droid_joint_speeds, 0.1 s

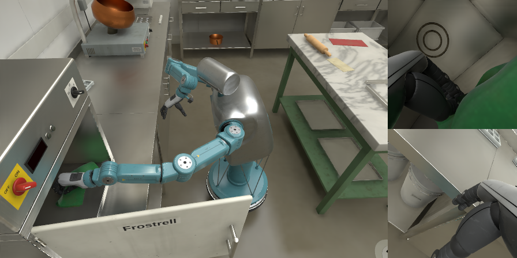R joints 131 7 -72 116 -95 111 -75, 441 23 923, -10 0 -99, 99 0 -10, 96, tips 15 -12 123, 21 106 124, 4 106 125. L joints 118 44 -79 39 77 -27 4, 865 491 958, 61 8 -79, -78 -10 -62, 0, tips 13 -34 124, 21 -47 125, 7 -49 125. Torso joints 71. Camera 366 986 1749, -2 -72 -70, -100 4 -1

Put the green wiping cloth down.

[-0.03, 0.02, -0.02, 0.01, -0.02, -0.02, -0.01, 0.00, 0.000, 0.000, 0.000, 0.000, 0.000, 0.000, 0.000, 0.000, 0.000, 0.16, 0.70, -0.46, 1.22, -0.71, -0.06, 1.18, 1.00, 0.000, 0.000, 0.000, 0.000, 0.000, 0.000, 0.000, 0.000, 0.000, 0.006]
